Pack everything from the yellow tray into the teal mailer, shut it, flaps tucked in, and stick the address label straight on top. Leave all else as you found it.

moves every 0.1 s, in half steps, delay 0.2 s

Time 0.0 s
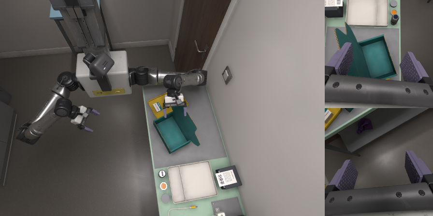C566 R418743333565574484480496402094e325756319 L529721337513568428401513495094e573740412

hold
R500496500 L500496500
R500484500e500484500 L500484500e500484500
R500468500e500468500 L500468500e500466500
R500454500e500454500 L500454500e500454500
R500446500e501448498 L500446500e499452494
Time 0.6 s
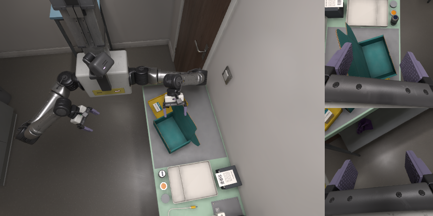C566 R418741333565574484480496402094e325755319 L529719337513568428401513495094e573738412

R500450500e501452498 L500450500e499456494
R500458500e501460498 L500458500e499460497
R500464500e500464500 L500464500e500462500
R500458500e500460500 L500460500e500458500
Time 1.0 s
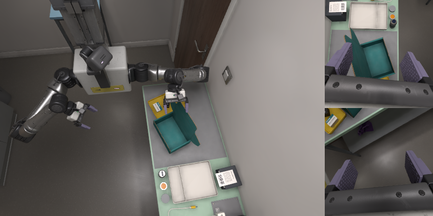C566 R418730333565574484480496402094e325745319 L529708337513568428401513495094e573729411

R500456500e500456500 L500456500e500456500
R500458500e499458502 L500458500e501456503
R500468500e496464502 L500468500e502460508
R500484500e496480502 L500484500e502476508
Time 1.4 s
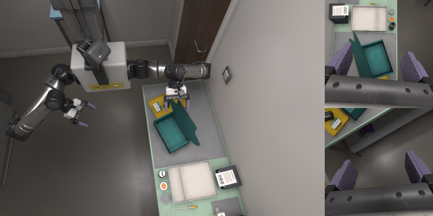C566 R418721333565574484480496402094e325736319 L529699337513568428401513495094e573720411

hold
hold
hold
hold
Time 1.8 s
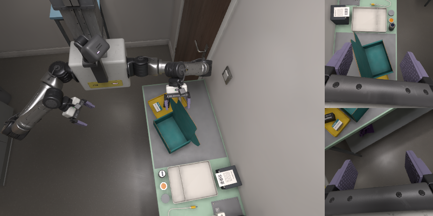C566 R418719333565574484480496402094e325732319 L529697337513568428401513495094e573715413

hold
B500500503
B501500509
B503500516
B504500525
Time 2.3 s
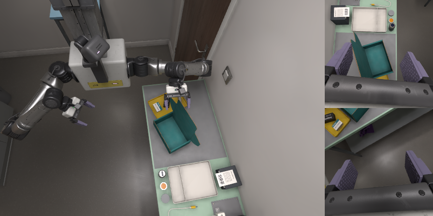C566 R418718333565574484481496402094e325731319 L529697338513568428401513494094e573715413

B505500533
B506500541
B507500547
B508499554
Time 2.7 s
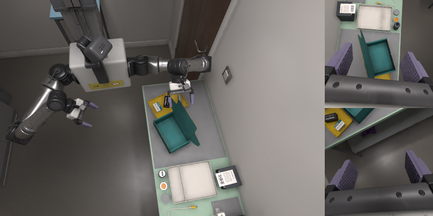C566 R424718332566574489487496401094e332731311 L535697344518568429402513488094e574715422

B509499560
B510499566
B511498571
B512496576
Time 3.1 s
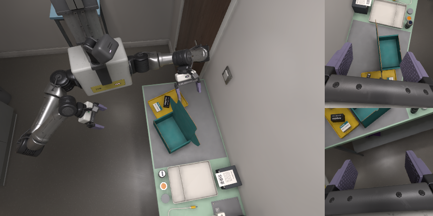C566 R438718330567574499503496400094e351731295 L546697359529568433405513472094e572715442

B513496579
B514495581
B513494583
B513493585
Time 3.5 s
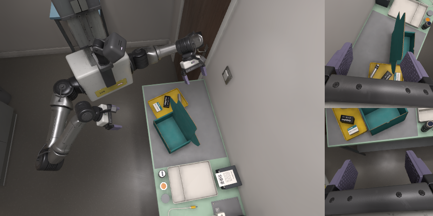C566 R455718330566574512522496402094e380731278 L555697379541568439412513455094e564715469

B513493585
B512492585
B511491583
B510490582
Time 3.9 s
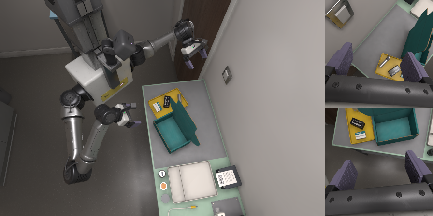C566 R478718336560574530548496412094e416731265 L561697411556568453428513432094e546715496

B510490579
B509491576
B507491572
B506491567
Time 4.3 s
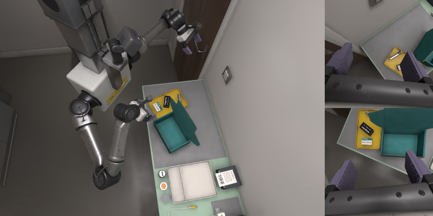C566 R494718345551574543568496426094e451731262 L556697438566568468446513417094e522715517

B505492561
B504492555
B503493549
B503495542
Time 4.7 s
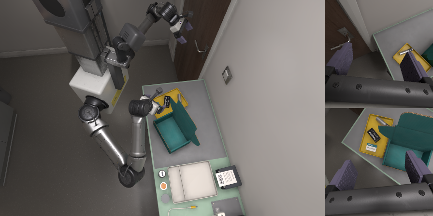C566 R505718356542574552581496441094e478731265 L547696459571568482464513408094e497715530

B502496534
B501496526
R498500499 B501497518
B500499510
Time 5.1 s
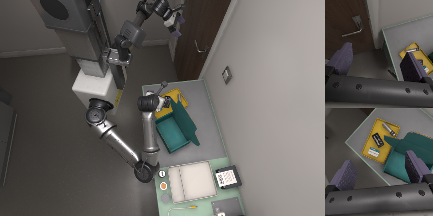C566 R509718363535574557587496451094e495731271 L539696470573568490475513404094e480715535

hold
hold
hold
hold
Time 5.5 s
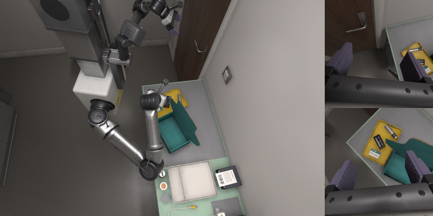C566 R510718366532574559589496455094e499731272 L535696475573568494479513403094e475715537

hold
hold
L503498499
L506496499498498496500
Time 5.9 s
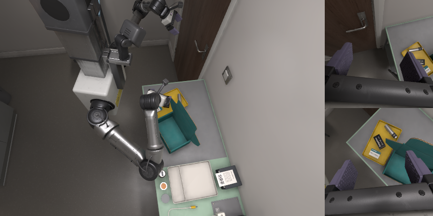C566 R510718366533574558589496455094e499731272 L536696475573568494479513403094e475715537

L513494499496496492500
L520490499491494489500
L527486499488494485500
L533480498487492479500
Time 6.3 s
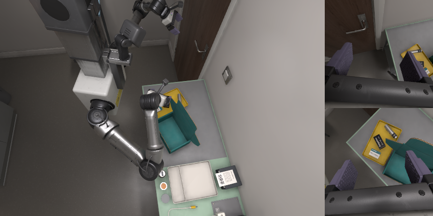C566 R510718366533574558589496455094e499731272 L537696474575566494481512403094e475715536

L540474498485490475500
L544470496483490472500
L547464498481490468500
L547460498479492464500
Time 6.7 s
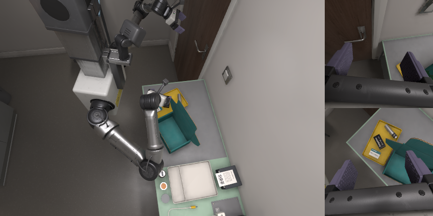C566 R510718366532574558589496455094e499731272 L544692474584554493488505401094e476715536

L548454496478494461500
L547450495480498458500e503504499
L542448492480500455500
L537446489481504453500
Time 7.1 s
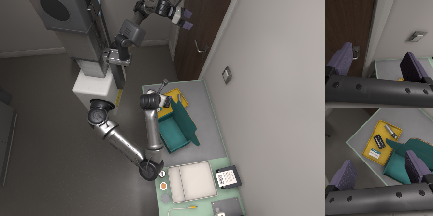C566 R510718366533574558589496455094e499731272 L553685474594534492494494400094e477716536

L531446482484510453500e504502498
L525448478488514451500e503504499
L514452468491520453500e506506499
L505462453496528456500e509506497
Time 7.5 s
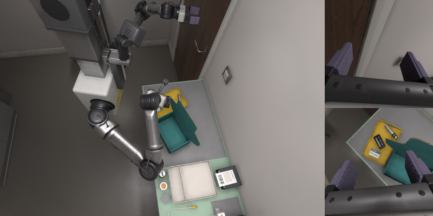C566 R511718366533574558589496455094e499731272 L562672471599496487486482403094e479717535

L497472437499536458500e513506495
L486488421506544463500e517508492
L475506401511552469500e522512493
L462526385517560475500e527510489
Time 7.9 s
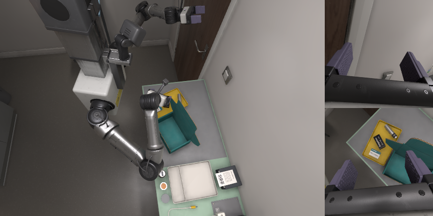C566 R511718366533574558589496455094e499731272 L564663462588464469462486408094e481718535

L450548374523568487500e532510485
L438572371531570497500e536516483
L430592375537570503500e541518479
L424610384543566512500e544516474
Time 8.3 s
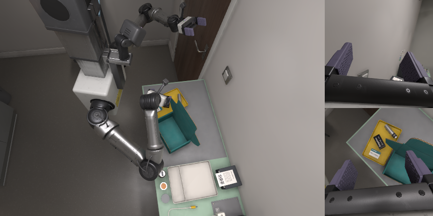C566 R511718366533574558589496455094e499731272 L556668438559457432426505432094e487720532

L424622398551560518500e545518473
L428632417556552521500e543518471
Re500502500 L433640435559544523500e542520470
L443638456564532524500e536520471
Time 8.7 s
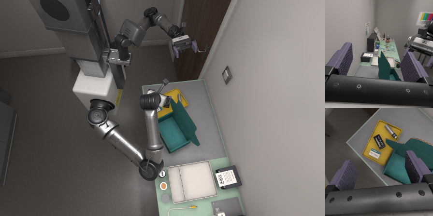C566 R511718366533574558589496455094e499731272 L541690414521486403403512477094e495724527

L453636473565522522500e536522469
L466628486563512518500e534524468
L475618498560504514500e531522468
L487608508560496512500e529522471
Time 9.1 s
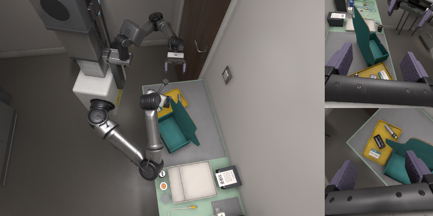C566 R511718366532574558589496455094e499731272 L529720403495531405400499505094e503728521

L495596514556490506500e527520470
L502582516551484503500e524522475
L507570519543482500500e520520475
L510560521539480500500e516520480
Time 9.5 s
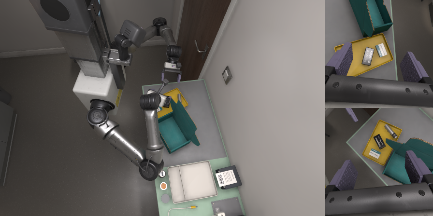C566 R510719366532574558589496455094e499732272 L526743404492567426401488500094e509734515

L511548519534480496500e515518481
L510538517529480496500e514516483
L512530515525482495500e512514486
L510524514521484495500e510512485
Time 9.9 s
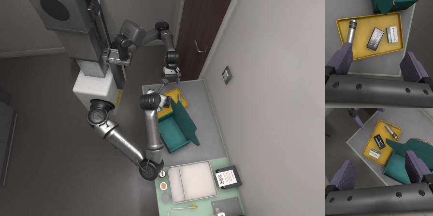C566 R510718366532574558589496455094e499732272 L528756408502585448402491483094e513738510

L509518511515486496500e507510490
L507512507509490497500e504508493
L504506505507494497500
hold
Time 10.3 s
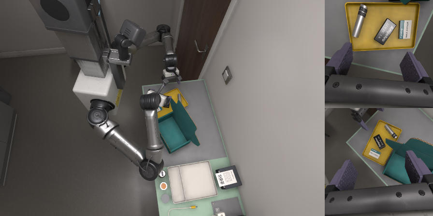C566 R511718366533574558589496455094e499732272 L530762411510592462405498470094e515741507

hold
R504510491499502502460 L500502500
R510524478498506503460
R521544459497512505460 L500500500
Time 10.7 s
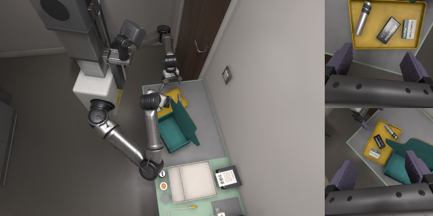C566 R511718366532574558589496455094e499732272 L530762412512593465406500467094e515741507

R529562443494518506500
R534574431493522507500
R537576428493522510460
R538578426493522510460
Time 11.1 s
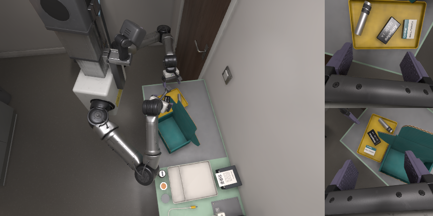C566 R515727358535577554586498448087e492738266 L530763412512593465405500467094e515741507

R538578426493522507465
R536578425493522507500
R536578425492522509500
R536578425492524509500
